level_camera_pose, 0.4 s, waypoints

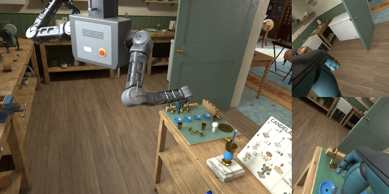R 270 754 1286, 4 100 6, 1 -6 100, 32, tips 15 24 125, 23 70 125, 6 71 126, -10 40 66. L -542 289 1818, 0 100 0, -45 0 -90, 96, tips 15 12 123, 21 -106 124, 4 -106 125, -13 -107 122. Base. Camera 861, 3 46 89, 100 -6 0
R568688572504600506501494600032t500500500i500500500m500500500r500500500 L364572704500600500455500410096t500500500i500500500m500500500r500500500 B500500500

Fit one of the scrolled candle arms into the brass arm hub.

R569686587499600504503496600032
